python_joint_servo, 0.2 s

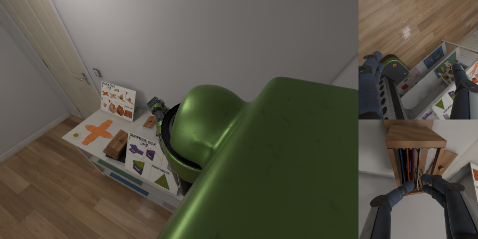R joints 46 37 54 -36 -82 -63, 505 -747 1024, 32 -27 -91, 86 48 17, 13, tips 0 -16 145, 12 14 146, -12 14 147. L joints 72 20 72 70 -110 87, 370 591 1026, 38 -33 -86, 70 -51 50, 126, tips 0 75 145, 12 -74 147, -12 -74 147. Torso joints 808. Base. Head -67 46. Camera 67 -75 1815, 27 -64 -72, -92 -40 0
right.servo_j([0.810, 0.640, 0.948, -0.620, -1.426, -1.095])
right.gripper.move(0.013)
right.move_thumb(0.000, -0.016, 0.145)
right.move_index(0.012, 0.014, 0.146)
right.move_middle(-0.012, 0.014, 0.147)
left.servo_j([1.262, 0.343, 1.260, 1.217, -1.920, 1.516])
left.gripper.move(0.126)
left.move_thumb(0.000, 0.075, 0.145)
left.move_index(0.012, -0.074, 0.147)
left.move_middle(-0.012, -0.074, 0.147)
torso.move(0.808)
base.move(0.000, 0.000, 0.000)
head.move(-1.162, 0.801)

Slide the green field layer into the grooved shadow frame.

right.servo_j([0.868, 0.451, 1.282, -0.548, -1.400, -1.400])
right.move_middle(-0.012, 0.015, 0.147)
